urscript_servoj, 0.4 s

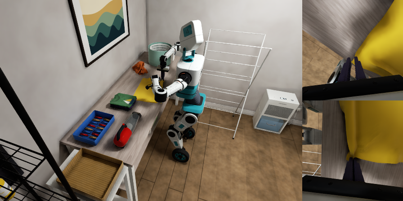R joints 94 49 -100 127 88 -83 -13, 352 -177 16, 0 0 -100, 100 1 0, 2. L joints 117 73 -120 142 -80 78 115, 260 237 44, -10 -12 -99, 76 -65 1, 14. Torso joints 335. Base. Camera -154 1512 1111, 28 -73 -62, -93 -36 0
servoj([1.6466, 0.8583, -1.7484, 2.2112, 1.5372, -1.4463, -0.2313]) # right
rq_move(250) # right
servoj([2.0481, 1.2781, -2.0858, 2.4756, -1.3896, 1.3606, 1.9994]) # left
rq_move(227) # left
set_torso([0.335])
set_base([0.000, 0.000, 0.0000])

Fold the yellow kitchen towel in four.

servoj([1.6420, 0.8682, -1.7513, 2.2508, 1.5292, -1.4482, -0.2005]) # right
rq_move(188) # right
set_base([0.000, 0.000, 0.0001])
